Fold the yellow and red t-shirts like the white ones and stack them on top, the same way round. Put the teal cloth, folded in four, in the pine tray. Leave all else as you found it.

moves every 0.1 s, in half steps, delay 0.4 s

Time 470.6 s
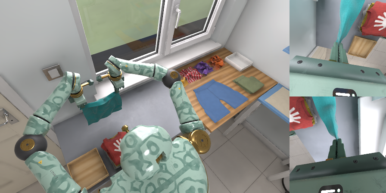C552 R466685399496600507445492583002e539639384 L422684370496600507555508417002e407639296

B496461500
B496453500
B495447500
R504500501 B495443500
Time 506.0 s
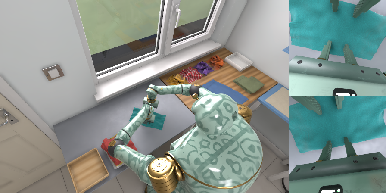C552 R521762411495598482403500526036e594694413 L515761390505598518597500474037e472707320

R499506499
R499508499500500500497 L500506500500500500497
hold
R501506499
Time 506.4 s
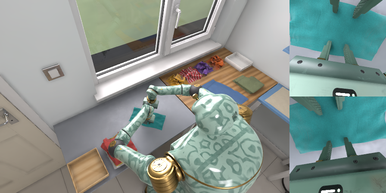C552 R521763411495598482403500526036e594695413 L515762390505598519597500474037e472708320

hold
R501506499500500500497 L500508500500500500496
L500506500
hold
hold
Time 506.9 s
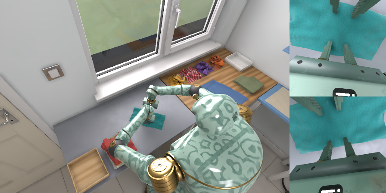C552 R521763411495598482403500526033e593695413 L515762390505598518596500474034e472708320

R500506500499500499496 L500506500501500501496
hold
L499506499500500500500
hold
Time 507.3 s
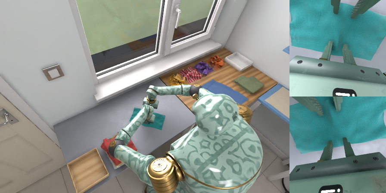C552 R521763411495598482403500526031e594695413 L515762390505598518596500474031e472708320

R503504500500500500496 L500506500500500500496
hold
R500506500 L499508499
hold
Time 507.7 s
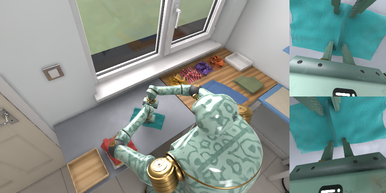C552 R520763411495598482403500526027e593695413 L515762390505598519596500473027e472708320

R500506500500500500496 L499506499499500501496
hold
L499508501
L497506500500500500500
R500506500500500500495 L497506500500500500496
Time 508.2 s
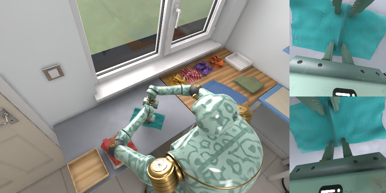C552 R521763411495598482403500526023e593695413 L515762390505598519596500473023e472708319

hold
hold
L499508499
R500506500500500500495 L499508499500500500495
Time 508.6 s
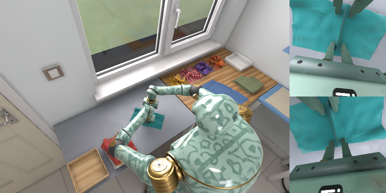C552 R521763411495598482403500526021e593695413 L515762390505598519596500473020e472708320

hold
L500506500
hold
R500506500500500500497 L500508500500500500497
R500506500500500500497 L499508499500500500497
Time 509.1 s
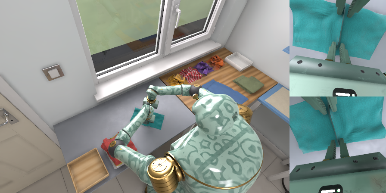C552 R521763411495598482403500526013e593695413 L515762390505598519596500473013e472708320

L499506499
hold
R500506500500500500495 L499508499499500501495
R500504500500500500495 L499508499499500501495
hold
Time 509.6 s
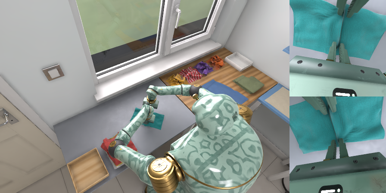C552 R521763411495598482403500526010e593695413 L515762391506598519596500473010e472708320

R500506500
hold
R500506500500500500490 L501506499
hold
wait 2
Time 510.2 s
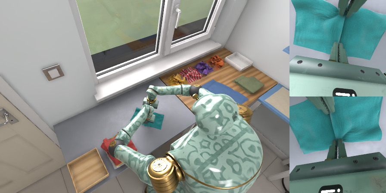C552 R521763411495598482403500526005e593695413 L515762391505598519596500473003e472708320

L499508499
hold
hold
hold
L501506499
hold
hold
L499508499
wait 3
L501506499
hold
hold
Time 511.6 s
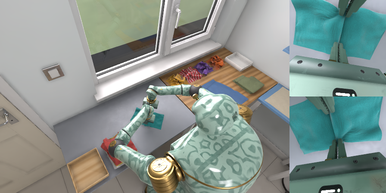C552 R521763411495598482403500526004e593695413 L515762391505598519596500473003e472708320

L499508499
hold
hold
hold
L501506499
hold
hold
L499508499
hold
hold
hold
L501506499
hold
hold
L499508499
hold
hold
hold
L501506499
hold
hold
L499508499
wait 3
L501506499
hold
hold
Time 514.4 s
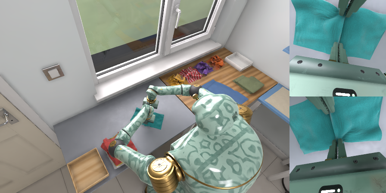C552 R521763411495598482403500526004e593695413 L515762391505598519596500473003e472708320

L499508499
hold
hold
L500500500
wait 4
L500504500500500500511
L500506500500498500517
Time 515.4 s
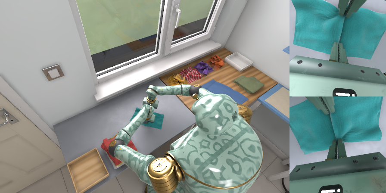C552 R521763411495598482403500526004e593695413 L515762391505598519596500473002e472708320

L500506497
L500506497499500499506
hold
L501506499500500500507
hold
